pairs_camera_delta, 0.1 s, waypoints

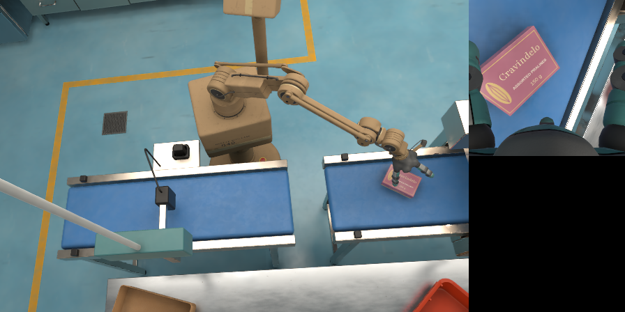R 738 62 1592, 58 56 59, -13 78 -61, 133, tips 0 -80 120, 70 40 120, -70 40 120. Camera 1707, -12 -38 -92

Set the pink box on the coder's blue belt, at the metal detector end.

position x=+1 y=+5 z=+13 rotation rx=-0.2 ry=+0.5 rz=+0.6
